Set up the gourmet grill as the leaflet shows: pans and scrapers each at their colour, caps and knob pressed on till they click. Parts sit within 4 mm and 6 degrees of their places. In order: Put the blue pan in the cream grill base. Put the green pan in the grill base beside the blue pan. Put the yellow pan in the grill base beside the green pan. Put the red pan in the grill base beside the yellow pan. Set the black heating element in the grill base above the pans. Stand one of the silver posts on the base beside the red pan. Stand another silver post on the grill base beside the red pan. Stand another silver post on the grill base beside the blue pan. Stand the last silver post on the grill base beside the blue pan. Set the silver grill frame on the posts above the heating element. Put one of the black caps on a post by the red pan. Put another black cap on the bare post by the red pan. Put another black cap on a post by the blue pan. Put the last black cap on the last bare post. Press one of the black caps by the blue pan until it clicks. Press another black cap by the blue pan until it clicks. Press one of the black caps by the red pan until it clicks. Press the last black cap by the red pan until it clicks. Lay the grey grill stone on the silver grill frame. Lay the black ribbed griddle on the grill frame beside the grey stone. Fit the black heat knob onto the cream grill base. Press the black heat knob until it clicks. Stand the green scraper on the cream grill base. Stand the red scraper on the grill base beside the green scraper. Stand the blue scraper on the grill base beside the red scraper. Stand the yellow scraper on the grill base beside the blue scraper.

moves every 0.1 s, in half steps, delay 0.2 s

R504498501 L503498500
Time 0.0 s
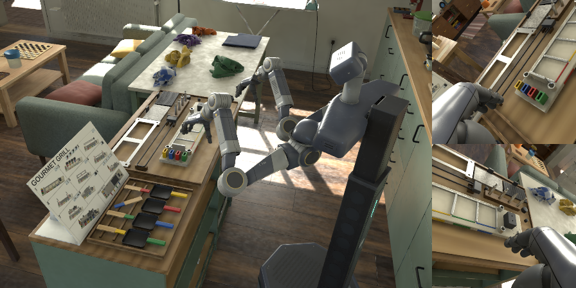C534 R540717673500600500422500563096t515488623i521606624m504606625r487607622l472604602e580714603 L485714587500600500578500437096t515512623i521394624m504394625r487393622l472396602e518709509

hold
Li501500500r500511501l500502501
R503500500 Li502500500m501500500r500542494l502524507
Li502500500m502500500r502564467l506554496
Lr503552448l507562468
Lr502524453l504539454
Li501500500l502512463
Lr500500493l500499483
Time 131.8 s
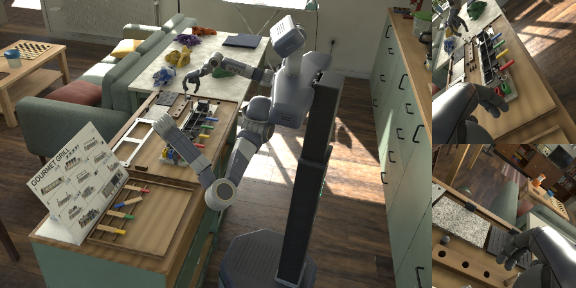C534 R465740739489599502410489542036t515521624i524572625m506572625r490540566l479539559e570710718 L467720560501600500485500401066t515494625i524412626m506413625r490460566l479461559e508709492

R478508565501532498500
R477510562501530498500
R482516549501524498500
R490526527503514500500
R499524512503506500500
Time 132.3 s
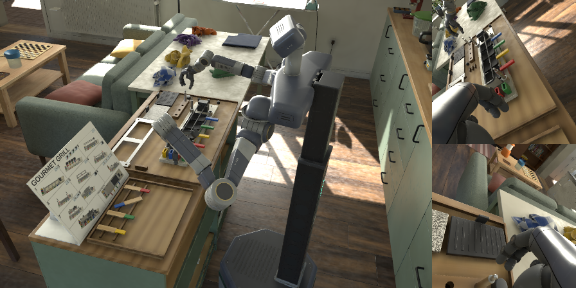C534 R459743758493600505425492566036t515521624i524572625m506572625r490540566l479539559e556705716 L467720560501600500485500401066t515494625i524412626m506413625r490460566l479461559e508709492

R503512502
R503502500
hold
hold
R501514498t500504500i500495500m500495500
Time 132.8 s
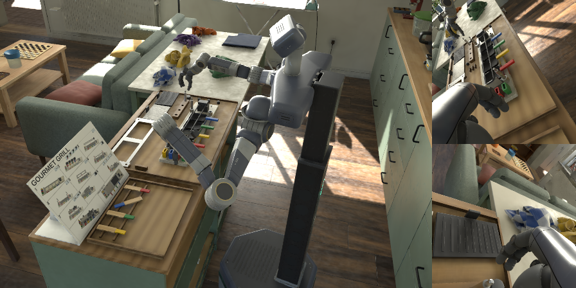C534 R458747760494600506428491569036t515521624i524572625m506572625r490540566l479539559e555705715 L467720560501600500485500401066t515494625i524412626m506413625r490460566l479461559e508709492

R501530498
R501538498i500495500m500495500e499510494
R501536498t500503501i500496500m500497500
R503532500t500503501
R504526498t499500500i500499500
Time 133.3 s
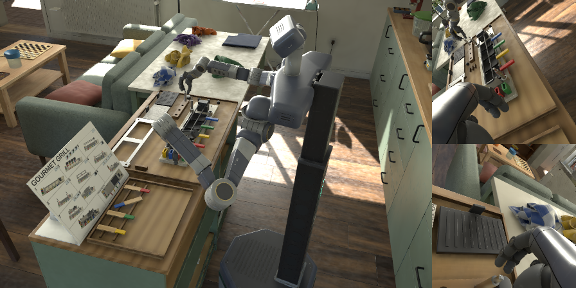C534 R457755760494600506428491569026t515525624i524567625m506567625r490540566l479539559e555708714 L467720560501600500485500401066t515494625i524412626m506413625r490460566l479461559e508709492

R502514497t500505498i499497499m500497499r500500499
Rt500502500i499500500m500499500r500500501
Rt500501500i500501500
Rm500501500
Rt500503500i501496500m500496500
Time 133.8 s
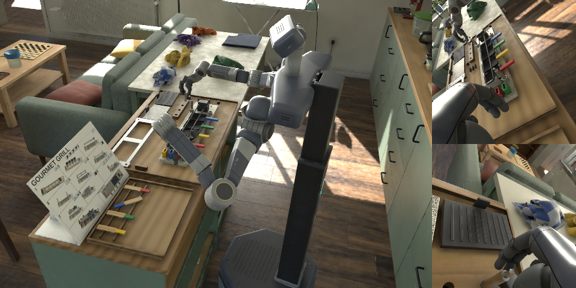C534 R458759760494600506428491569021t515529624i523565625m506564625r490540566l479539559e555710713 L467720560501600500485500401066t515494625i524412626m506413625r490460566l479461559e508709492

Rt500504500m500495500
Rt500505500i500495500m500495500
Rt500504500i500495500m500495500
Rt500504500i500495500m500495500
Rt500504500i500495500m500495500
Rt500499500i500495500m500497500
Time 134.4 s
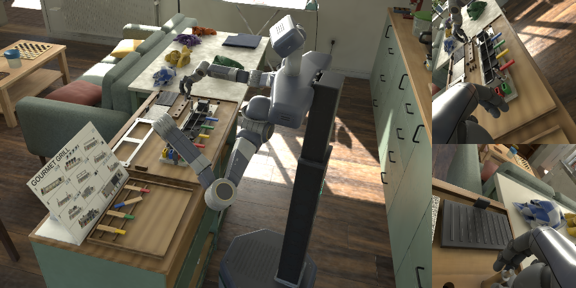C534 R458759760494600506428491569010t515534624i524559625m506558625r490540566l479539559e555710713 L467720560501600500485500401066t515494625i524412626m506413625r490460566l479461559e508709492

Rt500504499i499498499m500498499r500500499
R503500500t501510497i499497498m499496498r500500498l500500499
Rt501516495i498496498m499495497r500500497l500500497
Ri498494498m499494497r500500497
Ri498492498m500493497r500500497
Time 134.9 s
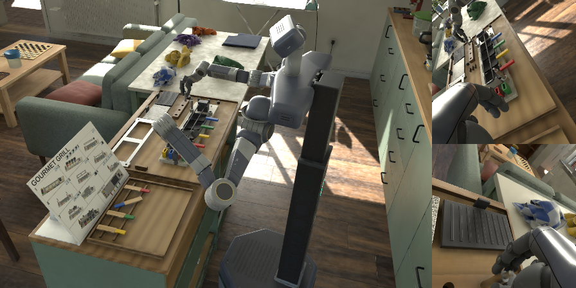C534 R458759760494600506428491569006t515535624i524557625m506556625r490540565l479539559e555710713 L467720560501600500485500401066t515494625i524412626m506413625r490460566l479461559e508709492

Ri499492497r500500497l501501498
Rr500500497l501501498
Rr500500497l501501498
R503494500r500500497l500500498
R503476500
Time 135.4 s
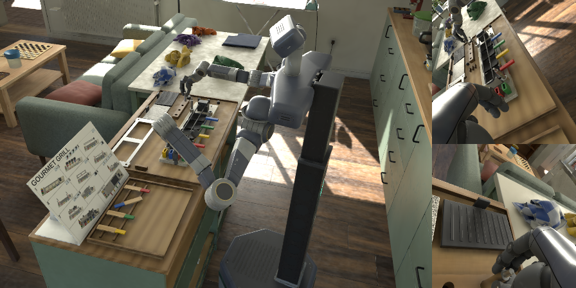C534 R458759760494600506428491569005t515536624i524556625m506555625r491540561l479540555e555710713 L467720560501600500485500401066t515494625i524412626m506413625r490460566l479461559e508709492

R503452500r499501498l500500498
R505430496
R511420488499502502500e508470516
R527422473499506502500r500501499l500501499e526476519
R544434456500508500500e539490518
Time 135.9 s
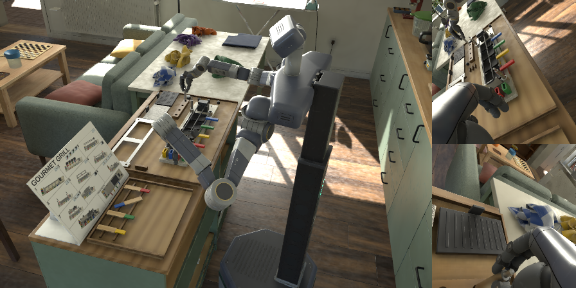C534 R458747759494600506428491569005t515536624i524556625m506555625r490540558l479540552e557705716 L467720560501600500485500401066t515494625i524412626m506413625r490460566l479461559e508709492

R558454443500512500500e547506514
R568472433500514500500r500501499e550516509
R572480428498514499500e548518505
R571482425498514499500e540514502
R571484425498514499500
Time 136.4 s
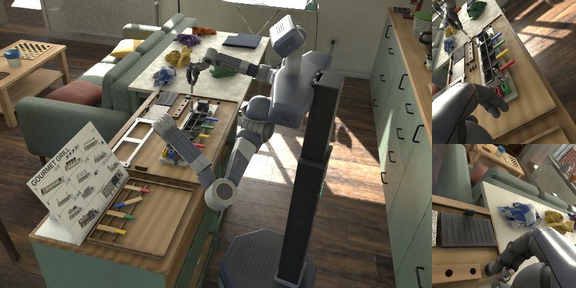C534 R472734745493600507436490576005t515536624i524556625m506555625r490542556l478541551e571707719 L467720560501600500485500401066t515494625i524412626m506413625r490460566l479461559e508709492

R570486427498514499500
R569498429498514499500
R563516437500512497500e525520493
R544544456500508497500e525528489
R523566475498504499500e523538482
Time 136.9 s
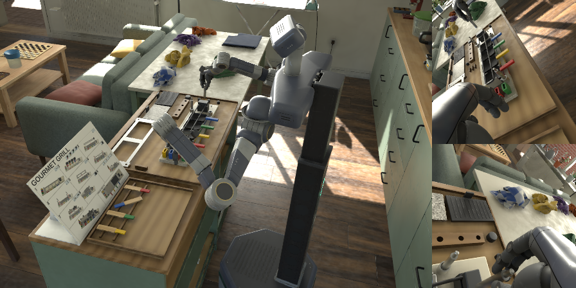C534 R491731725494600508446490584005t515536624i524556625m506555625r490542556l478541551e580712718 L467720560501600500485500401066t515494625i524412626m506413625r490460566l479461559e508709492

R510566490e518534481
R504550498
R503526500
hold
hold
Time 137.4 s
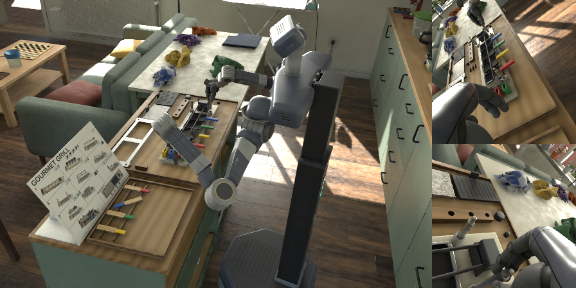C534 R495746720495600507449491585005t515536624i524556625m506555625r490542556l478541551e585720714 L467720560501600500485500401066t515494625i524412626m506413625r490460566l479461559e508709492

hold
R500508500501500498500
R500518500
R501520498
R503520500
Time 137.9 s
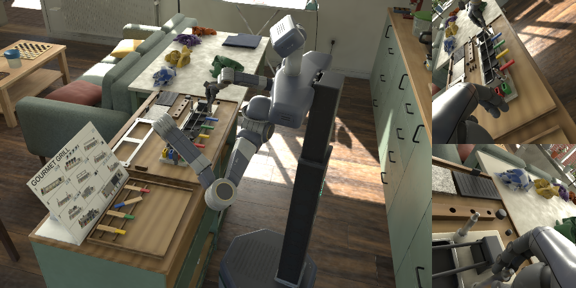C534 R495748720496600508449491585005t515536624i524556625m506555625r490542556l478541551e585721713 L467720560501600500485500401066t515494625i524412626m506413625r490460566l479461559e508709492

R503522500
R503522500
R503514500
hold
hold
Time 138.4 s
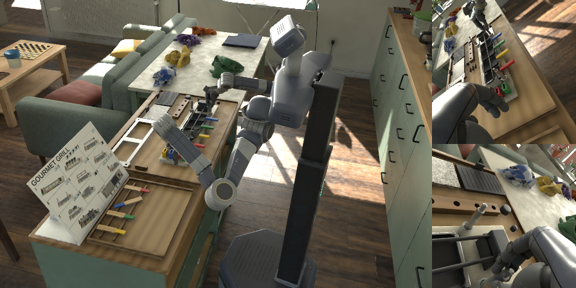C534 R495753720496600508449491585005t515536624i524556625m506555625r490542556l478541551e586723712 L467720560501600500485500401066t515494625i524412626m506413625r490460566l479461559e508709492

Rt500507498i499496499m500497498
Rt500499500i500499500m500499500
Rt500498500i500502500m500502500
Rt500497500i500503500m500503500
Rt500497500i500504500m500504500
R502498501t500493500i500508500m500510500r500499502l500499501
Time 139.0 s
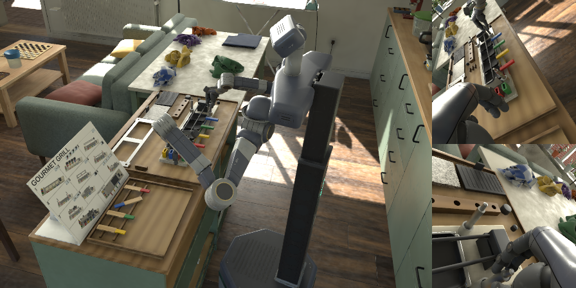C534 R495753720496600508449491585008t515534624i525557625m506556626r490542556l478541551e586723712 L467720560501600500485500401066t515494625i524412626m506413625r490460566l479461559e508709492

Rt500485500i500515500m500517500l500499504
Rt500484500i499518500m500518500r500499506l500499503
Ri499513500l501499506
hold
Rr500500502
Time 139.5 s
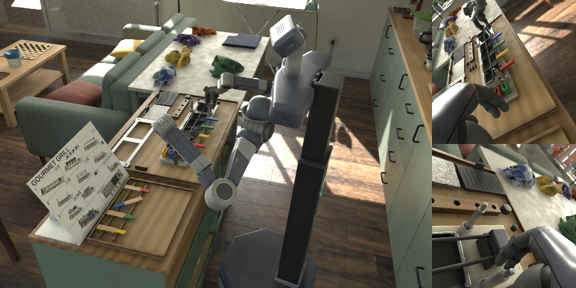C534 R495753720496600508449491585042t515518624i524575626m506575626r490541560l478540554e586723712 L467720560501600500485500401066t515494625i524412626m506413625r490460566l479461559e508709492

Rr500500502l500500502
Rr500500502
Rr500500502
Rr500500502
hold
R501486498e494488508
R501462498e487478515
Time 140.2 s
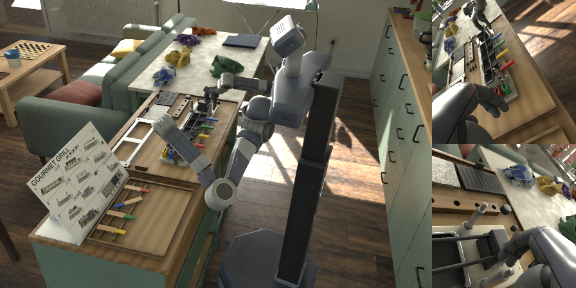C534 R495753720496600508449491585049t515515624i524579625m506579626r490540566l479540559e586723712 L467720560501600500485500401066t515494625i524412626m506413625r490460566l479461559e508709492

R506442505500504500500e484472518
R513432512498508499500
R525444530498516499500
R541476549499528502500
R550500561499536502500
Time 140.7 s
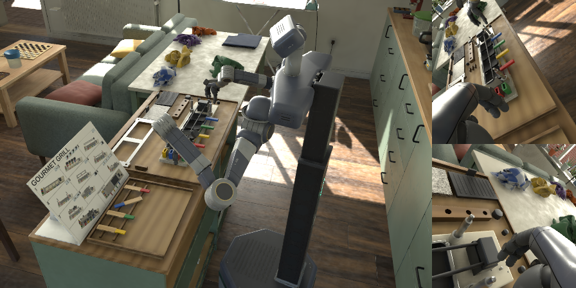C534 R497740723497600508453492588049t515515624i524579625m506579626r490540566l479540559e584717716 L467720560501600500485500401066t515494625i524412626m506413625r490460566l479461559e508709492

R552506565497536500500e521500498
R549506565497536500500e519496501
R550506563500536500500e516498499
R549506562500536500500e513498499
R550504563500536500500
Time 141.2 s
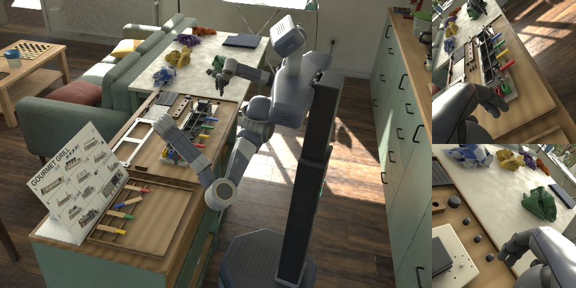C534 R510740740498600506484494598049t515515624i524579625m506579626r490540566l479540559e590717715 L467720560501600500485500401066t515494625i524412626m506413625r490460566l479461559e508709492

R550504563499536502500
R549506562499536502500
R552506562498536499500e502492504
R552504562498536499500e500486507
R550504563499536502500e498488506
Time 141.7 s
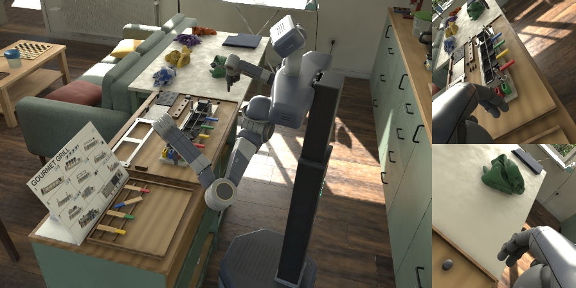C534 R523742757500600505519495598049t515515624i524579625m506579626r490540566l479540559e592717715 L467720560501600500485500401066t515494625i524412626m506413625r490460566l479461559e508709492

R549506562499536502500e495488506
R549506562500536500500
R549504562500536500500
R550504561500536500500
R550504561500536500500
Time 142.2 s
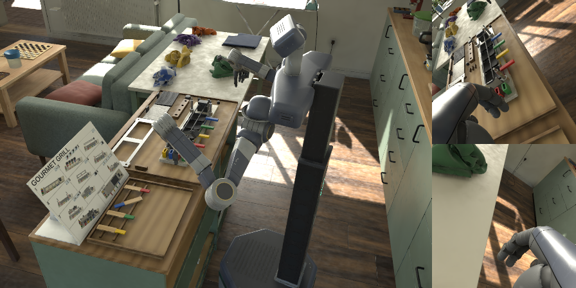C534 R537744775501600503551497586049t515515624i524579625m506579626r490540566l479540559e591713717 L467720560501600500485500401066t515494625i524412626m506413625r490460566l479461559e508709492

R550504561499536502500e477472515
R548506560499536502500e474466516
R539514548500528500500
R523526529500516500500
R512526514500508500500
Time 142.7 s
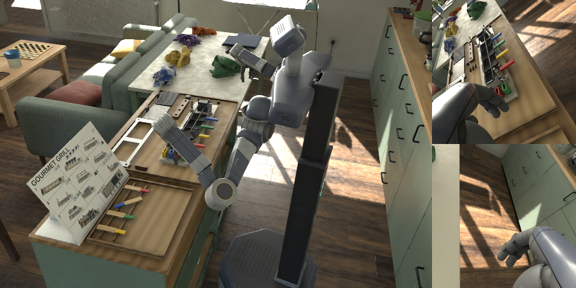C534 R550746792501600501577499564049t515515624i524579625m506579626r490540566l479540559e584707720 L467720560501600500485500401066t515494625i524412626m506413625r490460566l479461559e508709492

hold
hold
R502498497
hold
B501502503
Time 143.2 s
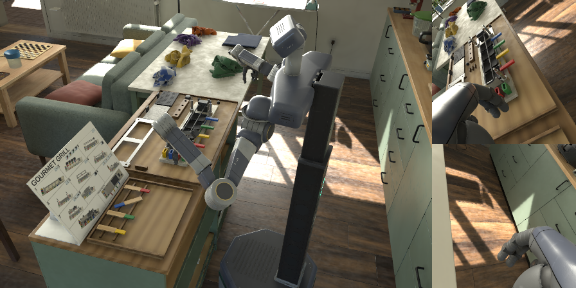C534 R552750795501600501581499559049t515515624i524579625m506579626r490540566l479540559e583707720 L467720560501600500485500401066t515494625i524412626m506413625r490460566l479461559e508709492

B503509511
B506520524
B509530536
B511539547
B513547556
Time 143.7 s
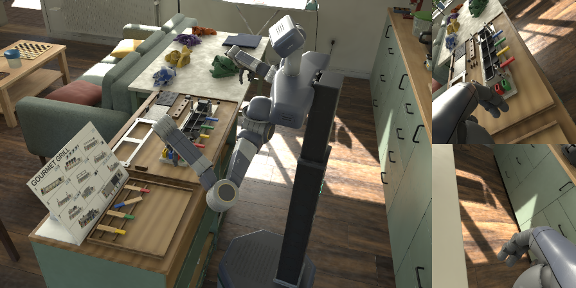C534 R539751790500600500577500563049t515515624i524579625m506579626r490540566l479540559e569707714 L465719551500600499490499401066t515494625i524412626m506413625r490460566l479461559e510709481

B514553564
B515557570
B516560573
B516561574
B515561574
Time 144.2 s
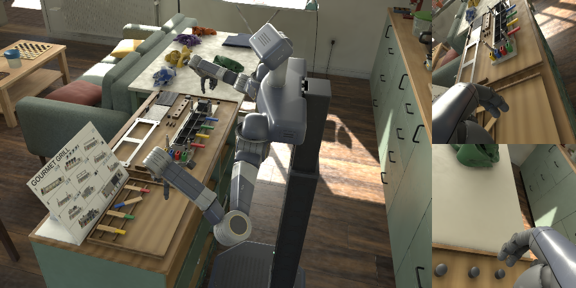C534 R476751749501600501560499580049t515515624i524579625m506579626r490540566l479540559e522707682 L461720500501600500514500401066t515494625i524412626m506413625r490460566l479461559e523709442

B515558571
B515554566
B513548559
B511541550
B509532540
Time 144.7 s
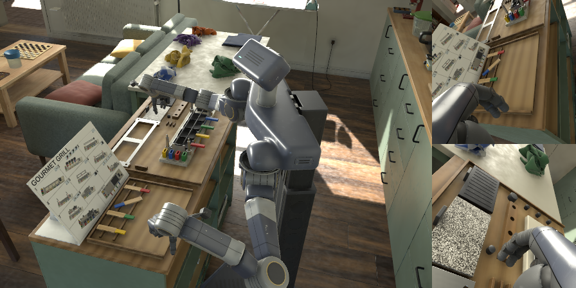C534 R419750688501600501536498593049t515515624i524579625m506579626r490540566l479540559e483707637 L472720443501600500540500408066t515494625i524412626m506413625r490460566l479461559e546709406

B507523529
B504513516
hold
hold
hold
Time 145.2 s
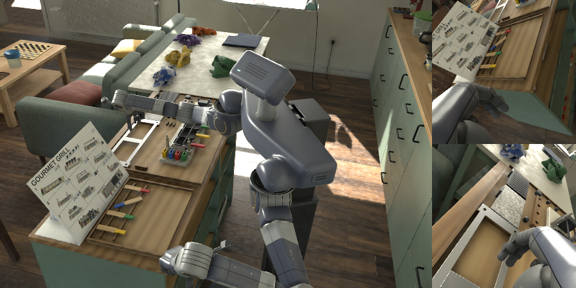C534 R401750657501600502526498597049t515515624i524579625m506579626r490540566l479540559e472707619 L482720420500600501550500414066t515494625i524412626m506413625r490460566l479461559e557709395

hold
hold
hold
hold
hold
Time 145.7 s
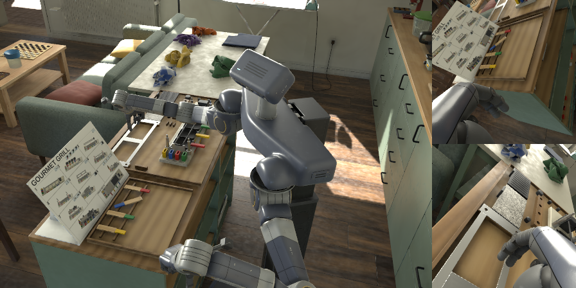C534 R401750659500600501526499597049t515515624i524579625m506579626r490540566l479540559e472707619 L482720422501600500550500413066t515494625i524412626m506413625r490460566l479461559e556709395

hold
R500516497t500501500m500499500
R495534494t500506500i500497500m500497500r500500499
R493548490500498500500t500503500m500496500r499500500
R493556490t500504500m500498500
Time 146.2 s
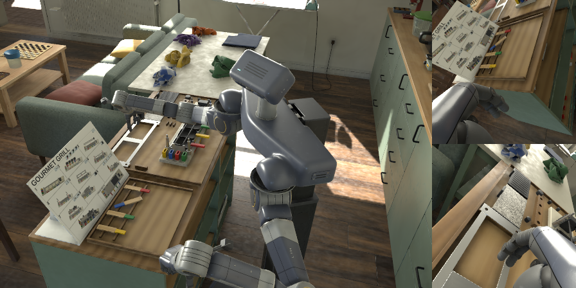C534 R401753658500600501526499597048t515515624i524579625m506578626r490540566l479540559e471708618 L482720422500600500550500413066t515494625i524412626m506413625r490460566l479461559e556709395

R496556495502498501500t500509499i500495500m500495499r500500498l500500498
R500548497t500503500i500498500m500498500r501500500l500499500
R501538498t500498500m500501500r500500501
R501528498i500501500m500502500
R503516500i500501500
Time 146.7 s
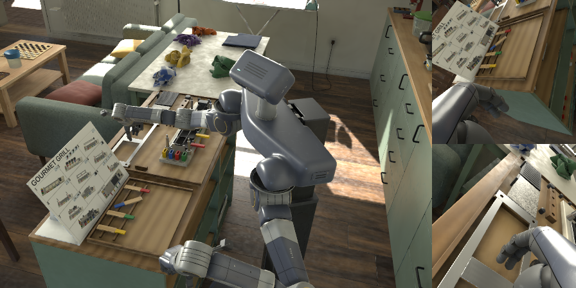C534 R399767656500600501524499597035t515523624i524573625m506573625r490540565l479539559e470713614 L482720422501600500550500413066t515494625i524412626m506413625r490460566l479461559e556709395

hold
hold
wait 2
Rt500504500i500495500m500496500
Rt500505500
Rt500505500i500495500m500495500
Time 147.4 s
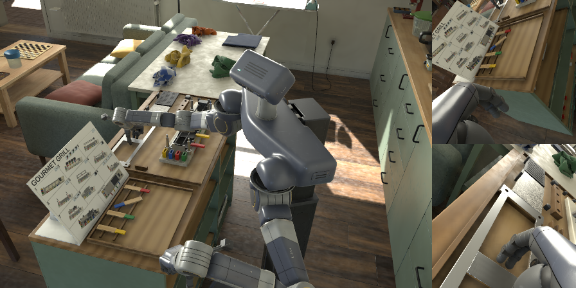C534 R399770656500600502524498597041t515519624i524575626m506575625r490540566l478539559e470714614 L482720422501600500550500413066t515494625i524412626m506413625r490460566l479461559e556709395

Rt500504500i500494500m500495500
Rt500504500i500495500
Rt500499500i500499500m500495500
Rt500505499i500497499m500498499r500500499
Rt501516496i499492498m500495498r500500497l501501498
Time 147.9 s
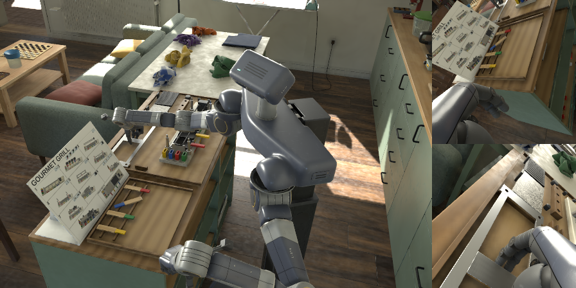C534 R399770657500600502524498597030t515523625i524568626m506567625r490540566l478539559e470714614 L482720422501600500550500413066t515494625i524412626m506413625r490460566l479461559e556709395

Rt502525492i498488496m499491496
Rt502526492i498488496m499490496r500500497l501501497
Ri498486496m499489496r500500497
Rl500500498
Rt503525492r500500497l500500498
Rm500489496l500500498
Rr500501497l500501498
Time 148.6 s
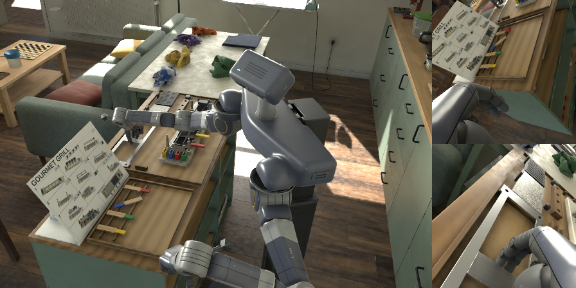C534 R399770656500600502524498597026t515525624i523567625m506567625r490540561l479540555e470714614 L482720422501600500550500413066t515494625i524412626m506413625r490460566l479461559e556709395

R501494498
R501476498r500501497l500501498
R502452501
R502430501e500472517
R506416499r500501499l500501499
R515412503
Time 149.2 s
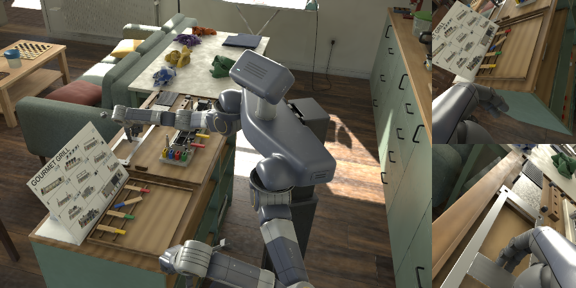C534 R399764657500600501524499597026t515525624i523567625m506567625r490541557l478541552e471711616 L481720422501600500550500413066t515494625i524412626m506413625r490460566l479461559e556709395

R529418508
R551432515
R574450521
R589468527e571512539
R595480529e579514535
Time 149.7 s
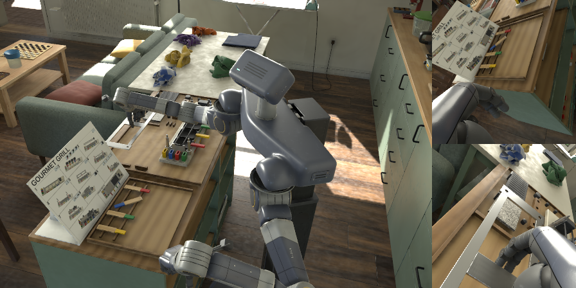C534 R405745658500600502524498597026t515525624i523567625m506567625r490542556l478542551e476708622 L481720422501600500550500413066t515494625i524412626m506413625r490460566l479461559e556709395

R595484529e578518525
R593484528e578518519
R594484526e577514516
R596484527e576512511
R595482529e575510505
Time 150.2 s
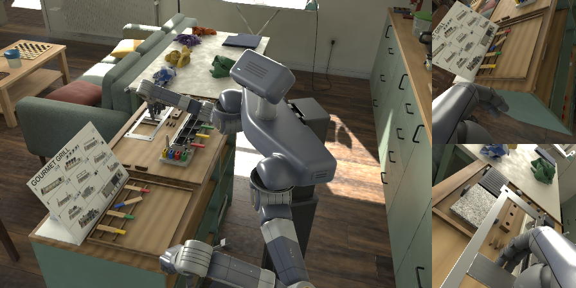C534 R432739667500600502524498597026t515525624i523567625m506567625r490542556l478542551e503714631 L482720422501600500550500413066t515494625i524412626m506413625r490460566l479461559e556709395

R595482529e574510499
R596484527e572508495
R592486527e552532479
R580502523e517568456
R563522518e495580445
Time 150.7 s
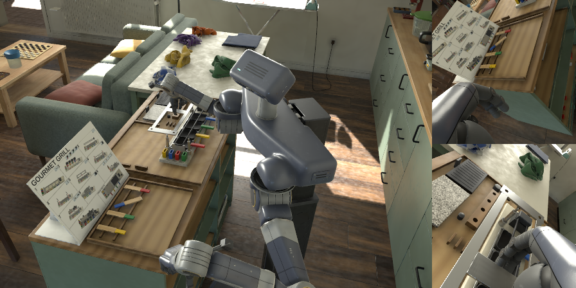C534 R456735674500600502524498597026t515525624i523567625m506567625r490542556l478542551e520716631 L482720422501600500550500413066t515494625i524412626m506413625r490460566l479461559e556708395

R539536511e490562453
R515536503e489542465
R503522500e491520481
hold
hold
